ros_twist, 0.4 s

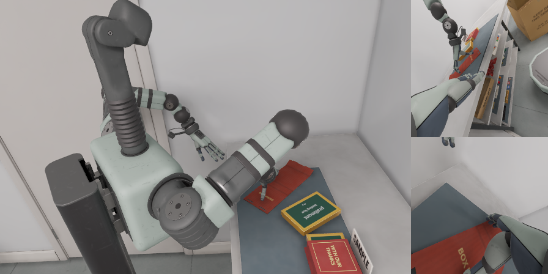R 491 19 13, 2 3 -100, 84 55 3, 81, tips 9 -31 89, 18 110 89, 4 110 91, -11 111 88. L 394 300 52, 0 0 -100, -35 94 0, 40, tips 57 -74 73, 29 -121 81, 4 -132 82, -19 -122 82. Base. Camera -88 -620 799, 41 74 -53, 83 -54 -11

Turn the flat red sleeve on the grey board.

right_twist: {linear: {x: 0.023, y: -0.057, z: 0.013}, angular: {x: 0.10, y: 0.04, z: -0.95}}
right_gripper: {position: 0.081}
right_thumb: {thumb_x: 0.009, thumb_y: -0.002, thumb_z: -0.002}
right_index: {index_x: 0.000, index_y: 0.000, index_z: 0.000}
right_middle: {middle_x: 0.000, middle_y: 0.000, middle_z: 0.000}
right_ring: {ring_x: 0.000, ring_y: 0.000, ring_z: 0.000}
left_twist: {linear: {x: 0.000, y: 0.000, z: 0.000}, angular: {x: 0.00, y: 0.00, z: 0.00}}
left_gripper: {position: 0.040}
left_thumb: {thumb_x: 0.000, thumb_y: 0.000, thumb_z: 0.000}
left_index: {index_x: 0.000, index_y: 0.000, index_z: 0.000}
left_middle: {middle_x: 0.000, middle_y: 0.000, middle_z: 0.000}
left_ring: {ring_x: 0.000, ring_y: 0.000, ring_z: 0.000}
cmd_vel: {linear: {x: 0.000, y: 0.000}, angular: {z: 0.000}}
